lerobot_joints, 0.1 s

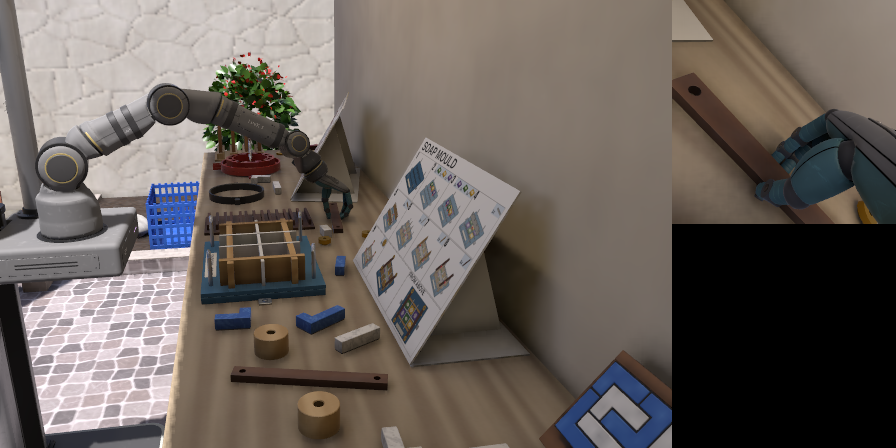R joints -10 56 -2 61 -15 28 24, 686 93 14, 0 0 -100, 100 -6 0, 19, tips 14 21 106, 18 53 106, 3 52 105. Torso joints 534. Base. Camera 423 -1387 490, 16 93 -32, 98 -17 0
{"j1.pos": -10.4, "j2.pos": 55.8, "j3.pos": -1.7, "j4.pos": 61.3, "j5.pos": -14.7, "j6.pos": 27.6, "j7.pos": 24.3, "grip.pos": 23, "thumb_x.pos": 13.7, "thumb_y.pos": 21.0, "thumb_z.pos": 105.9, "index_x.pos": 17.9, "index_y.pos": 52.8, "index_z.pos": 106.1, "middle_x.pos": 3.5, "middle_y.pos": 52.1, "middle_z.pos": 105.4, "t1.pos": 533.9, "forward.pos": 0.0, "left.pos": 0.0, "turn_left.pos": 0.0}

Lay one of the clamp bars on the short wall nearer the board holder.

{"j1.pos": -10.3, "j2.pos": 55.3, "j3.pos": -1.6, "j4.pos": 61.4, "j5.pos": -14.6, "j6.pos": 28.1, "j7.pos": 24.1, "grip.pos": 5, "thumb_x.pos": 13.0, "thumb_y.pos": 38.6, "thumb_z.pos": 101.8, "index_x.pos": 17.6, "index_y.pos": 45.9, "index_z.pos": 104.1, "middle_x.pos": 3.9, "middle_y.pos": 43.6, "middle_z.pos": 101.4, "t1.pos": 533.9, "forward.pos": 0.0, "left.pos": 0.0, "turn_left.pos": 0.0}
